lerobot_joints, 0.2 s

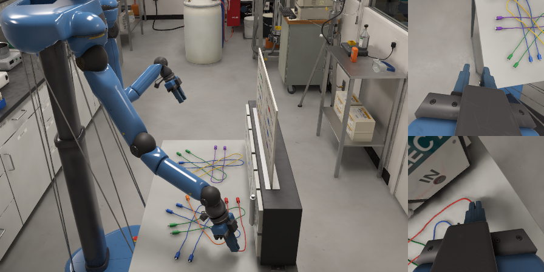R joints 40 29 47 5 -51 -8, 548 -589 37, 36 -22 -91, -55 -83 -2, 2. L joints 39 -6 125 28 -104 -54, 411 353 221, 45 -21 -87, -42 -91 0, 28. Torso joints 831. Base. Camera 366 -1627 1094, 7 87 -49, 100 -9 -3
{"right_j1.pos": 40.0, "right_j2.pos": 28.6, "right_j3.pos": 47.2, "right_j4.pos": 4.6, "right_j5.pos": -51.1, "right_j6.pos": -8.3, "right_grip.pos": 2, "left_j1.pos": 38.9, "left_j2.pos": -5.9, "left_j3.pos": 125.5, "left_j4.pos": 27.5, "left_j5.pos": -103.5, "left_j6.pos": -53.5, "left_grip.pos": 30, "t1.pos": 830.8, "forward.pos": 0.0, "left.pos": 0.0, "turn_left.pos": 0.0}

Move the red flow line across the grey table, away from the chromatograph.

{"right_j1.pos": 38.5, "right_j2.pos": 29.5, "right_j3.pos": 57.8, "right_j4.pos": 2.2, "right_j5.pos": -71.5, "right_j6.pos": -3.1, "right_grip.pos": 0, "left_j1.pos": 38.9, "left_j2.pos": -5.9, "left_j3.pos": 125.4, "left_j4.pos": 27.5, "left_j5.pos": -103.5, "left_j6.pos": -53.6, "left_grip.pos": 30, "t1.pos": 830.8, "forward.pos": 0.1, "left.pos": 0.0, "turn_left.pos": 0.0}
